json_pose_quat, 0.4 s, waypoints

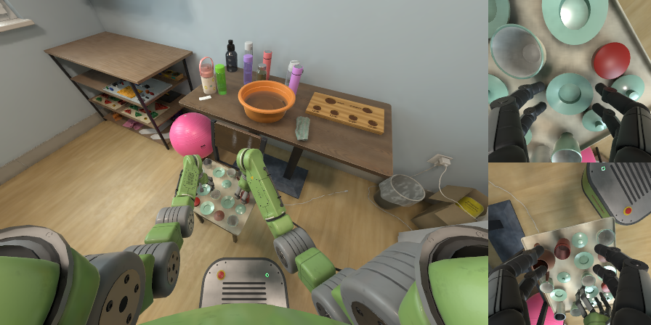R 454 -20 640, 0 0 -100, -77 63 0, 77, tips 18 -47 147, 18 46 147, -18 46 147, -18 -46 147. L 555 240 482, 0 0 -100, -33 94 0, 77, tips 18 47 146, 18 -46 146, -18 -46 146, -18 46 146. Base. Head 0 53. Camera 107 1 1343, 60 0 -80, 0 -100 0
{"right": {"position": [0.454, -0.020, 0.640], "rotation": [0.000, 0.428, -0.904, -0.001], "gripper": 0.077, "thumb": [0.018, -0.047, 0.147], "index": [0.018, 0.046, 0.147], "middle": [-0.018, 0.046, 0.147], "ring": [-0.018, -0.046, 0.147]}, "left": {"position": [0.555, 0.240, 0.482], "rotation": [0.001, 0.167, -0.986, 0.000], "gripper": 0.077, "thumb": [0.018, 0.047, 0.146], "index": [0.018, -0.046, 0.146], "middle": [-0.018, -0.046, 0.146], "ring": [-0.018, 0.046, 0.146]}, "base": [0.000, 0.000, 0.000], "head": [0.000, 0.929]}

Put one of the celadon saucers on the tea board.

{"right": {"thumb": [0.018, -0.047, 0.146]}, "left": {"position": [0.555, 0.241, 0.470], "rotation": [0.000, 0.167, -0.986, 0.000], "gripper": 0.073, "thumb": [0.018, 0.044, 0.146], "index": [0.018, -0.043, 0.146], "middle": [-0.018, -0.043, 0.146], "ring": [-0.018, 0.043, 0.146]}}
